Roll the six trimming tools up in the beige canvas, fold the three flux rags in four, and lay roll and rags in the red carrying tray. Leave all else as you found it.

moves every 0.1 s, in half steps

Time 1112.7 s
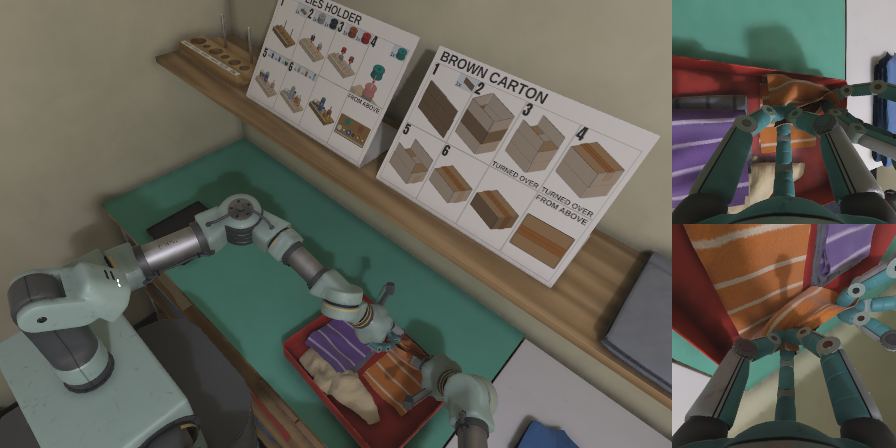C546 R568739370490577563495437577001t500495648i508505646m493509648e550678268 L550735384558581511581445477000t500506648i505497648m491495649e459670417

hold
R493498496 L491500494
hold
hold
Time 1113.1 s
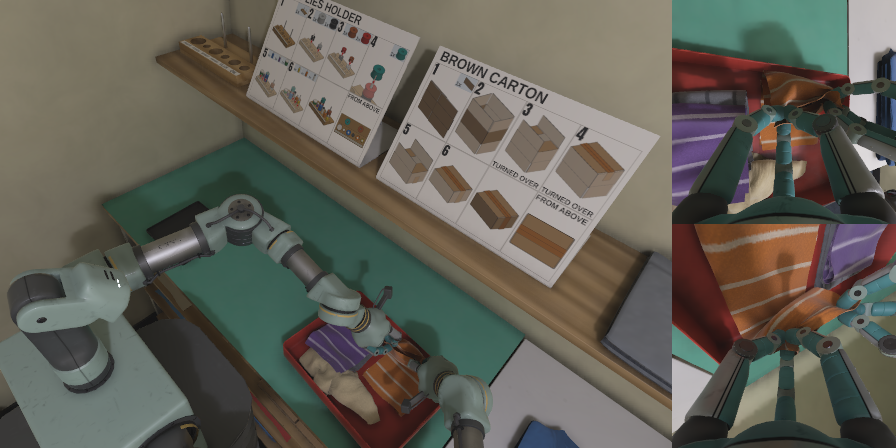C546 R567740369491578562490437577001t500495648i508505646m493509648e550678267 L548736383558581512581446476000t500506648i505497648m491495649e459670417

hold
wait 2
R495498497499498494500 L495500497
R491500494500496490500 L489502494
R486504491497492483500 L484508488502498498500
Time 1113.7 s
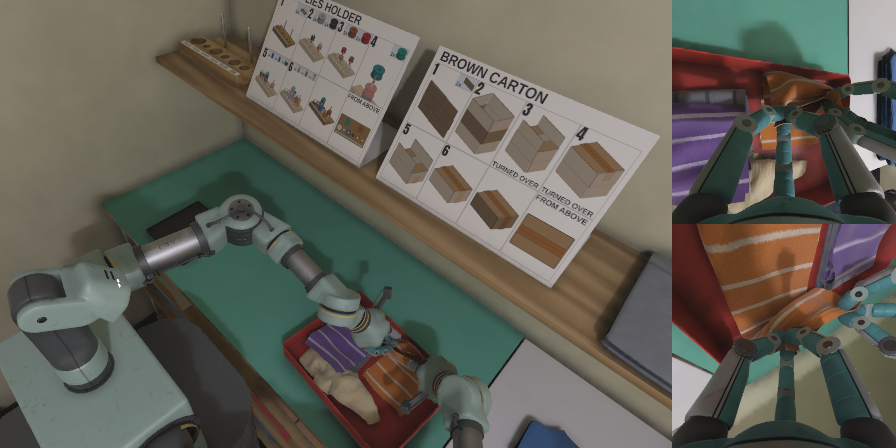C546 R567740369492578562488438577001t500495648i508505646m493509648e549678267 L548736383558581512581446477000t500506648i505497648m491495649e459670417

R481506486498488481500 L479512483504498499500
R479510485496486479500 L477516481
R479510483497486477500 L477518481506498501500
R479512485496488479500 L477518481
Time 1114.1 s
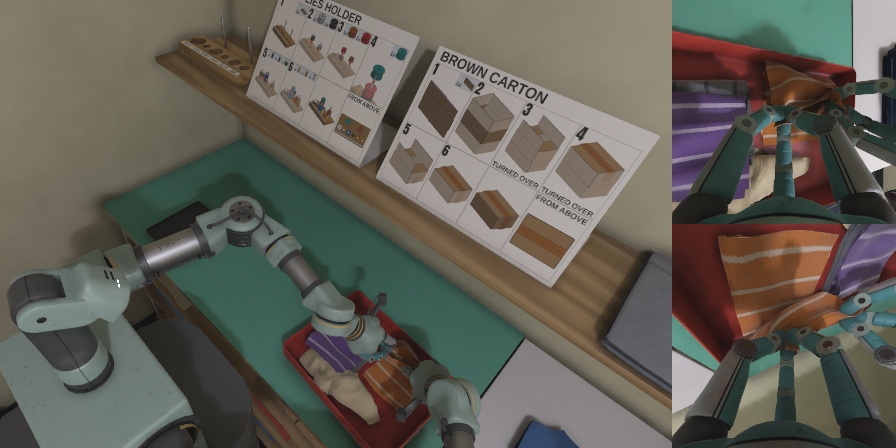C546 R564742366497580560476441577001t500495648i508505646m493509648e549678264 L545739380558580514581446476000t500506648i505497648m491495649e460671416

R479512485496490479500 L477518481504498501500
R479514485498490481500 L477520483504498499500
R479514483497490483500 L479522483
R481516484497490485500 L481522486504500499500
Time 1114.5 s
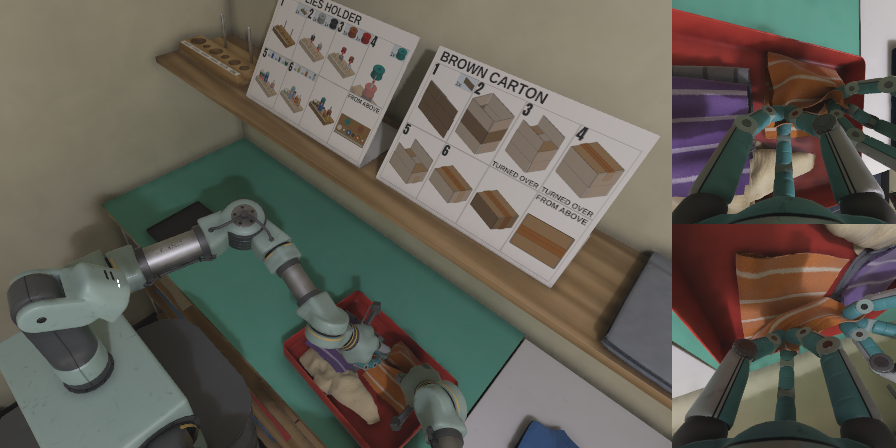C546 R561745364502581559466445576001t500495648i508505646m493509648e548678262 L542743378558580516581447476000t500506648i505497648m491495649e461672415

R481516486497492485500 L481522486
R482516486497492485500e499502496 L481524486504500501500
R482516486499492487500e499500496 L483524484
R482516486499492487500 L483526484
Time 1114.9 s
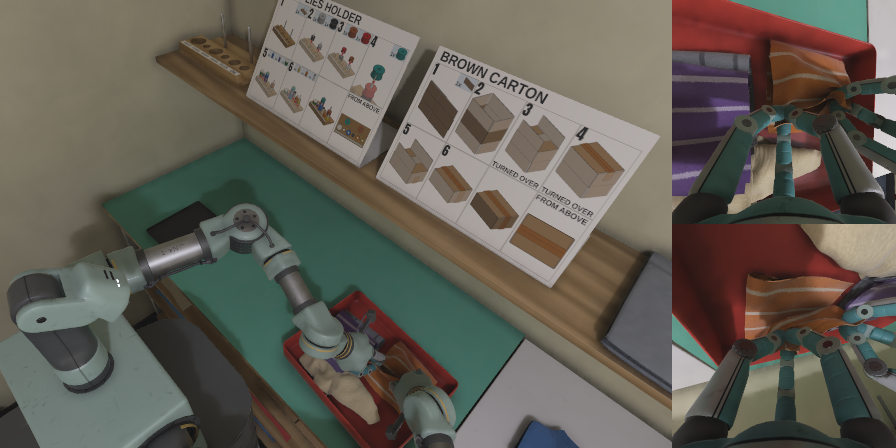C546 R559748362506581558458449575001t500495648i508505646m493509648e548679261 L540747375557580518581447475000t500506648i505497648m491495649e461674413

R482518486498494489500 L484526487502498500500
R486514489498496491500 L486522491
R488512491499498494500 L487516493
hold
